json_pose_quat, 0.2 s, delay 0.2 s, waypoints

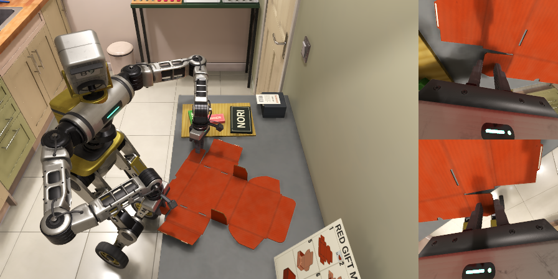R 394 -170 34, -1 12 -99, 0 -99 -12, 25. L 391 169 33, 0 -11 -99, 1 -99 11, 25. Base. Camera 824 -672 1053, -29 64 -71, 91 42 0
{"right": {"position": [0.394, -0.170, 0.034], "rotation": [0.058, -0.998, -0.003, 0.003], "gripper": 0.025}, "left": {"position": [0.391, 0.169, 0.033], "rotation": [0.056, 0.998, 0.007, 0.001], "gripper": 0.025}, "base": [0.000, 0.000, 0.000]}

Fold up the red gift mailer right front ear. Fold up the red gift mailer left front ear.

{"right": {"position": [0.395, -0.125, 0.074], "rotation": [0.103, -0.995, -0.007, 0.001], "gripper": 0.024}, "left": {"position": [0.389, 0.125, 0.073], "rotation": [0.102, 0.995, 0.002, -0.002], "gripper": 0.024}, "base": [0.001, 0.000, 0.000]}
